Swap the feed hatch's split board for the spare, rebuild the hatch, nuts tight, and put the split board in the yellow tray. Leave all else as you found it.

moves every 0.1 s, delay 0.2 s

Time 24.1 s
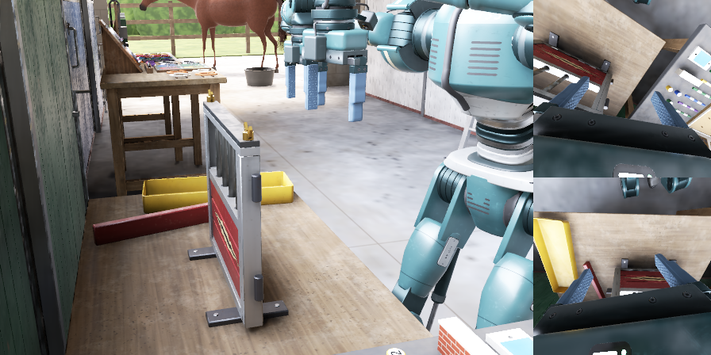C517 R524552557500600500549500413110e524508632 L528543467500600501549501413110e594498432

R501465499500500500463 L522489447500500500462
R501465499500500500460 L522489449500500500460
R499466500500500500460 L521489450500500500460e530498483
R499469500 L520490453e526496487
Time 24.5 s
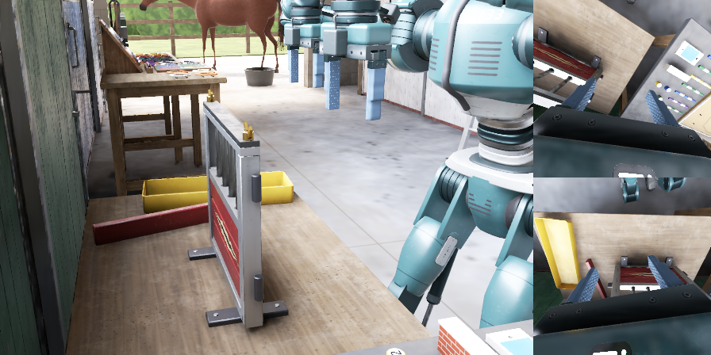C517 R524540557500600500549500413083e524505631 L534540451500600501548501413085e602499426

R500480500 L513493469499500499500e516498493
L505497489
hold
hold
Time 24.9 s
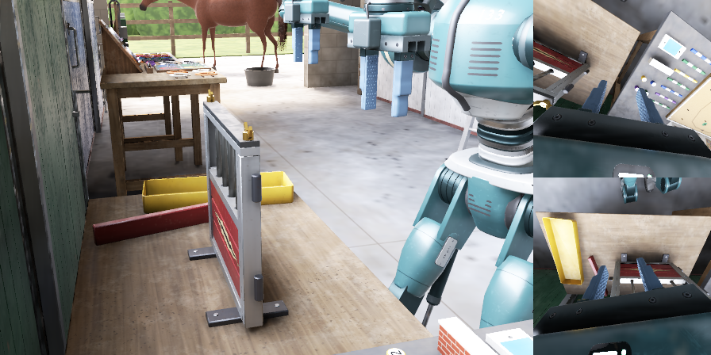C517 R524530557500600500549500413048e523501628 L541536435500600501548500412049e613498420

hold
R501500499
R502500497499502499500
R504501494497503497500
